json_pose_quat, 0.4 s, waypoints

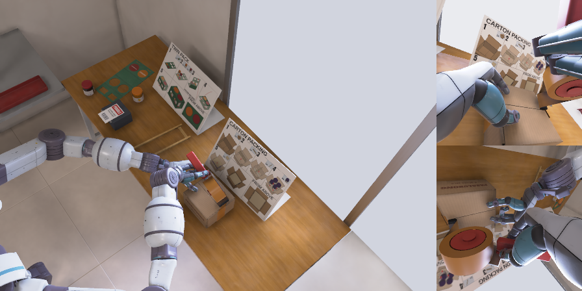R 907 -175 286, 92 -25 -30, -2 72 -69, 16, tips 29 39 153, 28 76 155, 5 75 153. L 914 -153 124, 13 -86 -49, -99 -13 -3, 30, tips 25 -24 153, 22 -95 154, 9 -54 91. Base. Camera 369 -836 1828, 37 39 -84, 78 -63 5
{"right": {"position": [0.907, -0.175, 0.286], "rotation": [0.509, -0.214, 0.777, -0.304], "gripper": 0.016, "thumb": [0.029, 0.039, 0.153], "index": [0.028, 0.076, 0.155], "middle": [0.005, 0.075, 0.153]}, "left": {"position": [0.914, -0.153, 0.124], "rotation": [0.321, 0.643, -0.577, 0.387], "gripper": 0.030, "thumb": [0.025, -0.024, 0.153], "index": [0.022, -0.095, 0.154], "middle": [0.009, -0.054, 0.091]}, "base": [0.000, 0.000, 0.000]}

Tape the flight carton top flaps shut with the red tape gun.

{"right": {"position": [0.916, -0.180, 0.294], "rotation": [0.426, -0.247, 0.806, -0.328], "gripper": 0.001, "thumb": [0.036, 0.072, 0.140], "index": [0.029, 0.057, 0.148], "middle": [0.006, 0.062, 0.147]}, "left": {"position": [0.914, -0.154, 0.122], "rotation": [0.316, 0.648, -0.578, 0.382], "gripper": 0.033, "thumb": [0.021, -0.021, 0.153], "index": [0.022, -0.094, 0.154], "middle": [0.009, -0.054, 0.090]}}
